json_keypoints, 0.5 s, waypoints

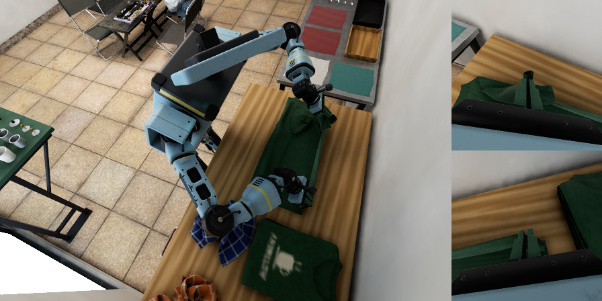R 607 -196 889, 66 0 -75, 1 -100 1, 6. L 586 251 953, 75 11 -66, 15 -99 1, 4. Base. Camera 439 -593 1852, -24 45 -86, 92 38 -5
{"right": {"points": [528.3, -196.6, 978.8, 607.3, -183.3, 888.5, 607.6, -209.2, 888.7]}, "left": {"points": [496.7, 238.0, 1031.5, 588.1, 238.8, 952.8, 584.5, 262.5, 952.4]}, "base": [0.0, 0.0, 0.000]}

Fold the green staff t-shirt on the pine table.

{"right": {"points": [490.6, -196.8, 952.0, 578.7, -182.8, 870.7, 579.0, -210.0, 870.9]}, "left": {"points": [439.0, 226.4, 989.2, 529.7, 242.5, 911.5, 523.4, 262.9, 911.3]}}
